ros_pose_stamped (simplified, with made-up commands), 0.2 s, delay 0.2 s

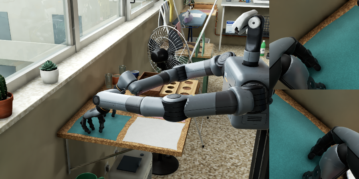R 694 -160 17, 2 5 -100, 99 -15 1, 38, tips 16 16 124, 25 59 125, 6 81 125, -14 58 121. L 734 -1 16, 0 -6 -100, -97 26 -2, 36, tips 16 -14 123, 24 -56 125, 6 -78 124, -14 -59 121. Base. Camera 448 1346 794, 6 -92 -39, -100 -7 0
right_pose: {position: {x: 0.6944, y: -0.1597, z: 0.0168}, orientation: {x: -0.759, y: -0.651, z: -0.021, w: 0.012}}
right_gripper: {position: 0.0377}
right_thumb: {thumb_x: 0.0164, thumb_y: 0.0158, thumb_z: 0.1240}
right_index: {index_x: 0.0245, index_y: 0.0587, index_z: 0.1248}
right_middle: {middle_x: 0.0056, middle_y: 0.0814, middle_z: 0.1245}
right_ring: {ring_x: -0.0135, ring_y: 0.0579, ring_z: 0.1213}
left_pose: {position: {x: 0.7342, y: -0.0013, z: 0.0164}, orientation: {x: 0.610, y: -0.792, z: 0.023, w: 0.017}}
left_gripper: {position: 0.0364}
left_thumb: {thumb_x: 0.0165, thumb_y: -0.0139, thumb_z: 0.1234}
left_index: {index_x: 0.0243, index_y: -0.0559, index_z: 0.1249}
left_middle: {middle_x: 0.0056, middle_y: -0.0779, middle_z: 0.1242}
left_ring: {ring_x: -0.0136, ring_y: -0.0588, ring_z: 0.1212}
base: {forward: 0.0000, left: 0.0000, turn_left: 0.000}

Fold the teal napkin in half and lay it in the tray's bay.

right_pose: {position: {x: 0.6954, y: -0.1596, z: 0.0096}, orientation: {x: -0.758, y: -0.651, z: -0.019, w: 0.015}}
right_gripper: {position: 0.0312}
right_thumb: {thumb_x: 0.0165, thumb_y: 0.0178, thumb_z: 0.1239}
right_index: {index_x: 0.0233, index_y: 0.0498, index_z: 0.1249}
right_middle: {middle_x: 0.0056, middle_y: 0.0805, middle_z: 0.1254}
right_ring: {ring_x: -0.0122, ring_y: 0.0483, ring_z: 0.1214}
left_pose: {position: {x: 0.7358, y: -0.0003, z: 0.0097}, orientation: {x: 0.610, y: -0.792, z: 0.023, w: 0.015}}
left_gripper: {position: 0.0328}
left_thumb: {thumb_x: 0.0165, thumb_y: -0.0140, thumb_z: 0.1236}
left_index: {index_x: 0.0231, index_y: -0.0477, index_z: 0.1240}
left_middle: {middle_x: 0.0056, middle_y: -0.0780, middle_z: 0.1242}
left_ring: {ring_x: -0.0124, ring_y: -0.0499, ring_z: 0.1212}
